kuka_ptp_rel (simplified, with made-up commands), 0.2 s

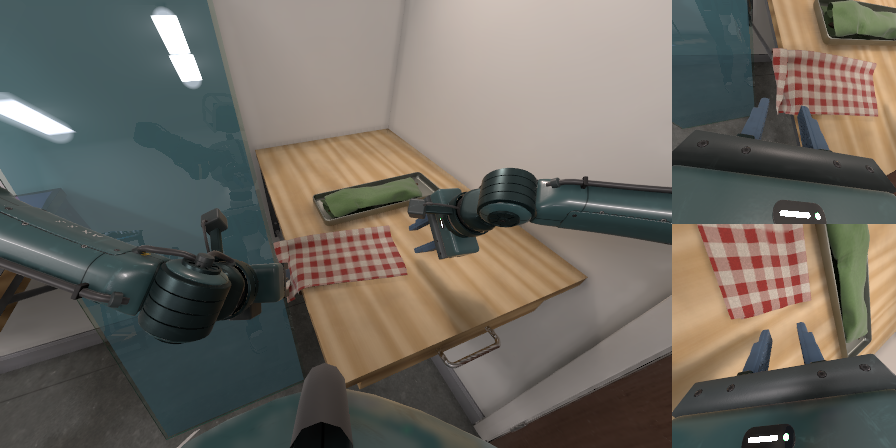R joints 92 60 -101 121 63 -56 -31, 485 -185 875, 49 24 -84, 84 13 53, 36. L joints 105 38 -119 143 36 -76 117, 392 99 886, 67 -15 -73, -7 -99 14, 41. Torso joints 317. Base. Head -2 42. Camera 113 -3 1252, 74 -3 -67, -4 -100 0

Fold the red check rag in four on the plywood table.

R: PTP_REL {A1 2.47, A2 -4.41, A3 1.15, A4 -6.94, A5 12.05, A6 -6.10, A7 -6.06}
R: GRIP(39.0)
L: PTP_REL {A1 4.20, A2 5.59, A3 -0.28, A4 -0.53, A5 5.83, A6 7.55, A7 -10.16}
L: GRIP(44.3)
